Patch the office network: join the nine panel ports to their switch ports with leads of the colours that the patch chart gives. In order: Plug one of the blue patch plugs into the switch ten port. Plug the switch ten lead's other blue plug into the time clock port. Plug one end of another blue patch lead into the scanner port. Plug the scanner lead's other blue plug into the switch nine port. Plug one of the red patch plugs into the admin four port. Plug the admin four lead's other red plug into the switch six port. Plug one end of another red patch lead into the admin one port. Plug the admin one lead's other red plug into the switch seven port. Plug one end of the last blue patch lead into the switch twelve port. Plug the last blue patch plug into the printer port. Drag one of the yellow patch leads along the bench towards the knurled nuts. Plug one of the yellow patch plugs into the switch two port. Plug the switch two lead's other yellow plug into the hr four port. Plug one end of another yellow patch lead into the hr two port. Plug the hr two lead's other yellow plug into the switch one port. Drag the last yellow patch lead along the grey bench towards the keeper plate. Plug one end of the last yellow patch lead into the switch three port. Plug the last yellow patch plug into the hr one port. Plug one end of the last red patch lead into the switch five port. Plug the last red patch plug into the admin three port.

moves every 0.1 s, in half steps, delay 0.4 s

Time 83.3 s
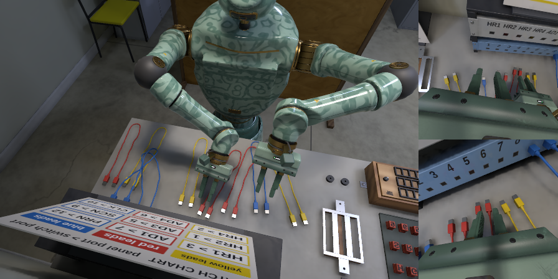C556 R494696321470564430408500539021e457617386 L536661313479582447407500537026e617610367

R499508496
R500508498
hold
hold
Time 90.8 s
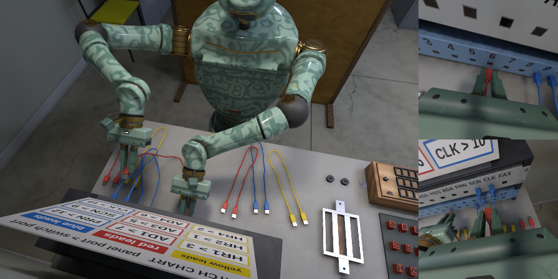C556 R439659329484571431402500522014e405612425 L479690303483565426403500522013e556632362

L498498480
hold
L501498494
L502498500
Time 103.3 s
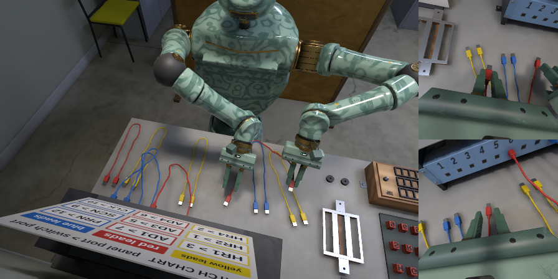C556 R515691329475564428405500533027e472614386 L564683329482582446405500532013e641620379

R501512506e503522493
R501502504500502500500
hold
hold
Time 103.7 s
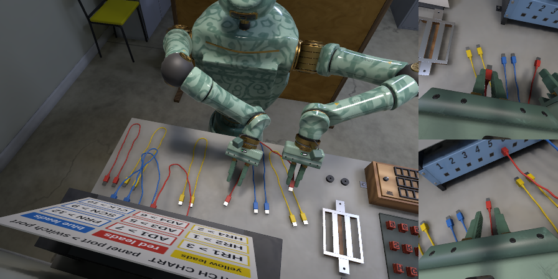C556 R519691333467564431410500543027e477614386 L564683329482582446405500532013e642620379

R492514483500502500500e488530490
R484528467e476552485
R482530467500502500500e483542489
R486522474e490528494
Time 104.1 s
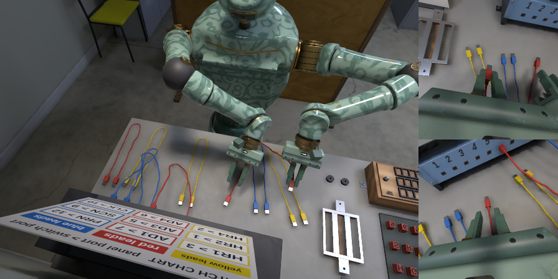C556 R519692334466564431410500544027e477617385 L564683329482582446405500532013e641620379

R489518480
R490518482
R491514488
R497510495
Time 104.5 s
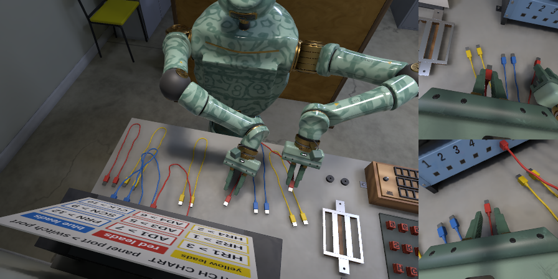C556 R516697328465564432411500546027e475625383 L564683329482582446405500532013e641620379

R499508496
R499506496
R497508497
R497508497500500500473
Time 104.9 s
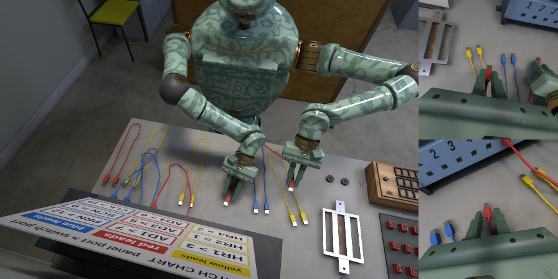C556 R514701324465564432411500546027e473629382 L564683329482582446405500532013e641620379

hold
hold
hold
R500502498
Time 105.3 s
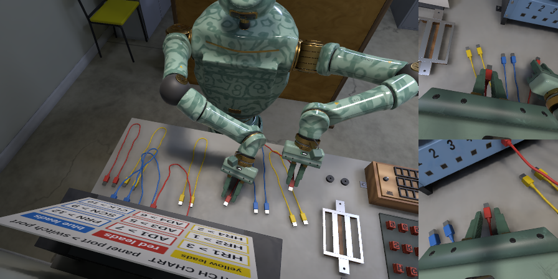C556 R514701324465564432411500546027e474630382 L564683330482582446405500532013e641620379

R503474505
R507440513 L500496500
R505408513 L500470502
R502396510500500500500 L498442502
R499392504 L493422497
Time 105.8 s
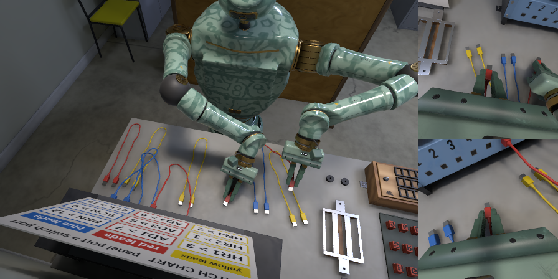C556 R514701324465564432411499546014e474630382 L564683329482582446405500532013e641620379

R488394501500498500500 L482416494498500500500
R465406498500494500500 L457428483494498501500
R438422489500490500500 L433448474492494502500e438448471
R416450482500486500500 L417470467492494502500e419454461
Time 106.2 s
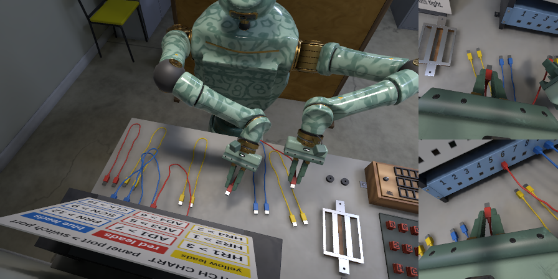C556 R515681326465564432411500545014e471618384 L563675329482582446405500532013e642617381

R405474480500484500500 L414484464491494504500e415468460
R401490479500482500500 L412492464489496505500
R399500480498482500500e395526534 L412494466488496503500
R405518480498484498500 L412496466488494503500
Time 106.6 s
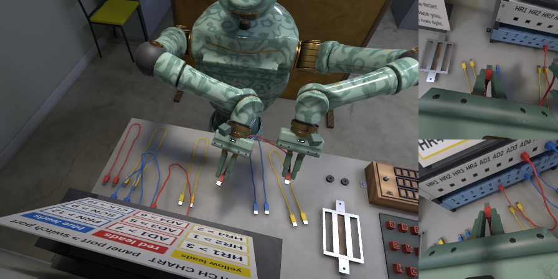C556 R505662325469564430408500540014e460607389 L552661325483580442404501529013e634607378

R418540484500486498500 L417496467491494504500
R446570490500492500500 L434496472493496504500
R476594495 L452498480492498502500
R494602493 L477498491
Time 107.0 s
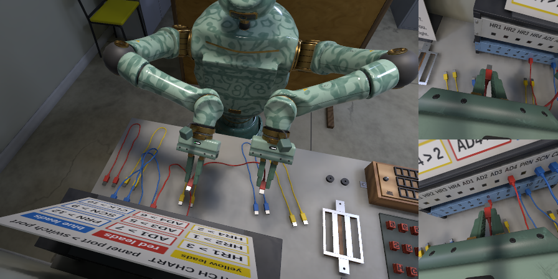C556 R484661320479564426404500528014e436611395 L533659317484575436403501525013e614602370

R497594486
R493560467 L500498500
R489524451
R493504461
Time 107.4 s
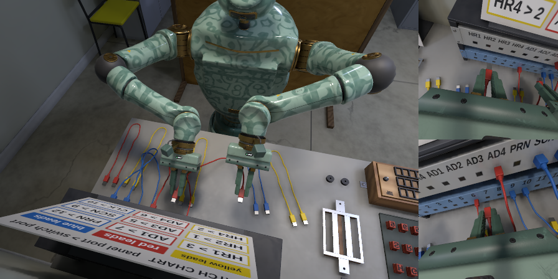C556 R474678317483565426403500523014e424623398 L519659312485571431403500522013e598602365

R497498478
R498496492
hold
hold
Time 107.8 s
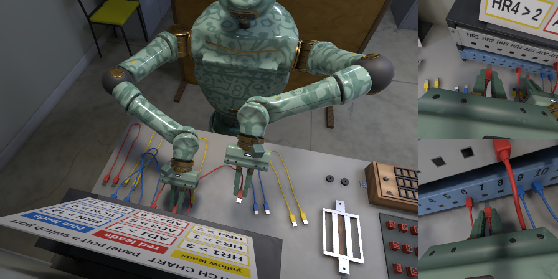C556 R472690309483565426403500523014e427632395 L519659311484571431403500522013e597602365

R500496492
R498494482
R497494478
R496496480
